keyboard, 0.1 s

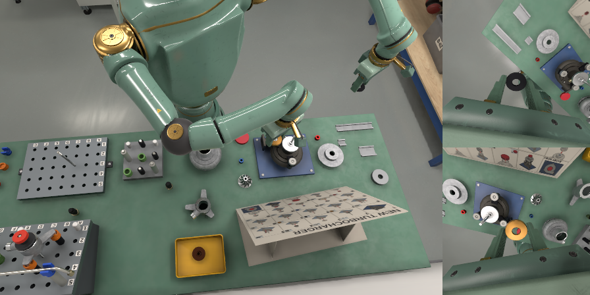R 177 783 393, -2 100 0, -82 -1 -58, 43. L 468 761 583, 0 100 1, -81 0 -59, 40. Base. Camera 1014, 1 91 42, 100 -1 0

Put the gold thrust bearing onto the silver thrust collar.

R> d21 f3 w9 x12 L> x12
